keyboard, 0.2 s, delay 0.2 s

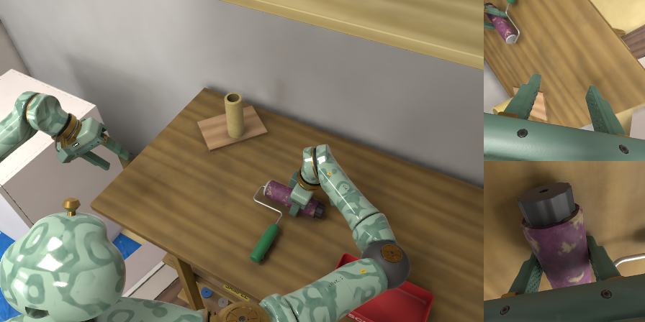R 103 981 672, -18 98 10, -51 0 -86, 53. L -355 761 668, 53 85 5, -85 53 1, 60. Base. Camera 1778, -4 76 65, 100 6 0

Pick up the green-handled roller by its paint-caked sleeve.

R> a1 r23 q1 x10
